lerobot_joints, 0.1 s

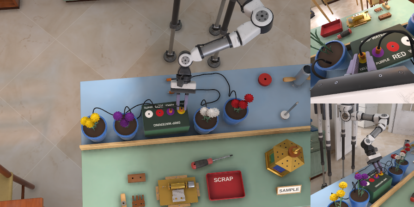R joints -43 93 107 109 -32 -65 -92, 872 -67 121, 78 6 -62, 9 -100 1, 22. Torso joints 678. Camera 1477 -122 1702, -36 -4 -93, -14 99 1
{"j1.pos": -42.9, "j2.pos": 92.8, "j3.pos": 106.7, "j4.pos": 109.1, "j5.pos": -32.4, "j6.pos": -64.9, "j7.pos": -92.3, "grip.pos": 20, "t1.pos": 677.9}

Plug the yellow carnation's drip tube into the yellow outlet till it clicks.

{"j1.pos": -43.0, "j2.pos": 92.8, "j3.pos": 106.7, "j4.pos": 109.2, "j5.pos": -32.5, "j6.pos": -64.9, "j7.pos": -92.3, "grip.pos": 24, "t1.pos": 678.0}
